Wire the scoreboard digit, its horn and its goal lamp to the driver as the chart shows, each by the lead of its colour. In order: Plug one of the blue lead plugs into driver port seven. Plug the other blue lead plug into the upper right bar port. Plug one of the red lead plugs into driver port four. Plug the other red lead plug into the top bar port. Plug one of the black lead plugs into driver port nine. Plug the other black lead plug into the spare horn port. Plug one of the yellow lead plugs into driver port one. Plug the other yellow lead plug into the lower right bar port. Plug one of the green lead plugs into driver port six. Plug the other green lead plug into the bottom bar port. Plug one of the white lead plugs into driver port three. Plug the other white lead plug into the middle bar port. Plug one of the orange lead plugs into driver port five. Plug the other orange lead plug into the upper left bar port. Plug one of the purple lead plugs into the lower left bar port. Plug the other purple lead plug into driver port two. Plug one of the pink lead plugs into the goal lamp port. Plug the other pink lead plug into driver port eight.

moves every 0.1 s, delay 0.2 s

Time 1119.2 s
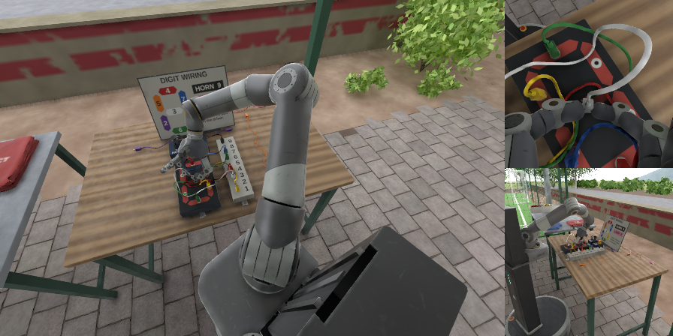C553 R440677365483587454406500534007t500482657i530624658m500513660r470626656e529571356 E459553

R500500501501504500500
hold
hold
hold
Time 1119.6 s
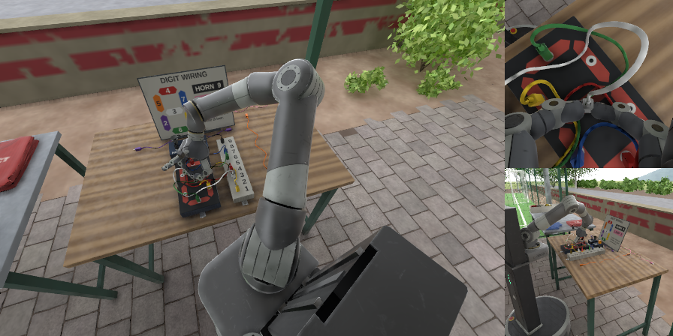C553 R440677365481588457408500540007t500482657i530624658m500513660r470626656e530569354 E459553

Ri500493506
Ri500485512
Ri500488510
Ri500483511
Ri500487508
Ri500493504
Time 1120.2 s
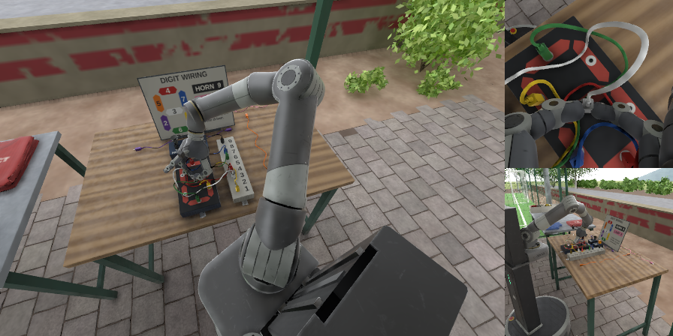C553 R440677365481588457408500540007t500482657i530610669m500513660r470626656e530569354 E459553

hold
hold
hold
Ri500509495
hold
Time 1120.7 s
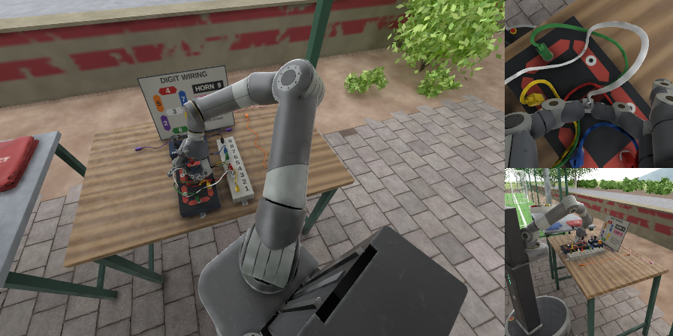C553 R440677365481588457408500540007t500482657i530595678m500513660r470626656e530569354 E459553

Ri500504498
Ri500498501
hold
Ri500497502
Ri500496502
Ri500497501
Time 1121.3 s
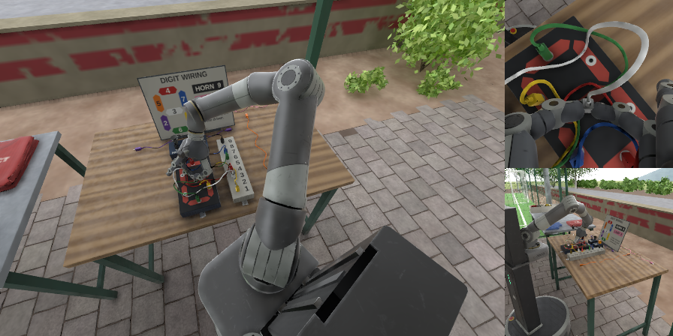C553 R440677365481588457408500540007t500482657i530599676m500513660r470626656e530569354 E459553

hold
hold
Ri500510495
Ri500510495
